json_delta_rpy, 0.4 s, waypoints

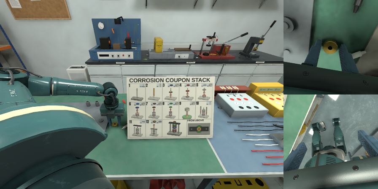R 335 -110 449, 0 0 -100, 0 -100 0, 110. L 303 467 20, -2 0 -100, 70 -71 -1, 38. Base. Head 44 34. Camera 93 61 501, 60 57 -56, 69 -72 0

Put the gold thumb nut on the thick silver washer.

{"right": {"position": {"x": 0.0, "y": 0.0, "z": 0.1}}, "left": {"position": {"x": 0.0, "y": 0.0, "z": -2.0}, "rotation": {"roll": 0.0, "pitch": -0.1, "yaw": 0.0}, "grip": 0.18}, "base": {"forward": -0.1, "left": 0.1, "turn_left": 0.0}}
